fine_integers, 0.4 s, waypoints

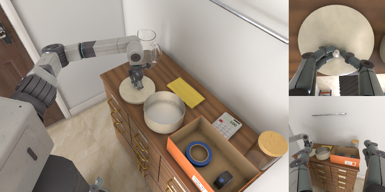R 423 -29 403, 48 87 -7, 88 -48 1, 126, tips 0 -75 146, 12 74 147, -12 74 147. L 305 628 35, 0 0 -100, 62 -78 0, 14, tips 0 17 145, 12 -13 146, -12 -15 146. Camera 503 -118 924, -13 60 -79, 98 19 -2
42255,-2889,40272,-16325,-9772,-15289,12610,0,-7487,14559,1152,7362,14675,-1151,7362,14675,30477,62816,3476,-29635,-10364,17,1388,0,1668,14487,1151,-1343,14613,-1151,-1519,14626

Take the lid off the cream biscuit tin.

42239,-2905,40272,-16312,-9767,-15302,12610,0,-7487,14560,1152,7360,14675,-1151,7360,14675,30467,62823,3681,-29632,-10358,0,4332,0,2964,14518,1152,-2863,14622,-1152,-2863,14638
